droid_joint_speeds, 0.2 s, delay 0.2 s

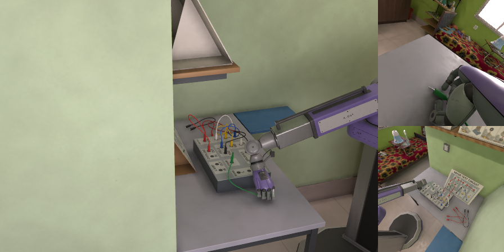R joints 29 69 133 34 -83 -106, 553 -166 797, -11 1 -99, 33 94 -3, 8, tips 17 28 104, 18 67 105, 6 36 86, -8 31 78, -18 32 70. Torso joints 714. Base. Camera 1702 817 1928, -53 -71 -47, -80 60 0

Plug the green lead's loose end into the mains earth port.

[0.00, 0.00, 0.000, 0.00, 0.00, 0.00, 0.99, 0.000, 0.015, 0.000, 0.000, -0.015, -0.005, 0.000, 0.000, 0.000, 0.000, 0.000, 0.000, 0.000, 0.000, 0.000, 0.000, 0.000, 0.000, 0.00]
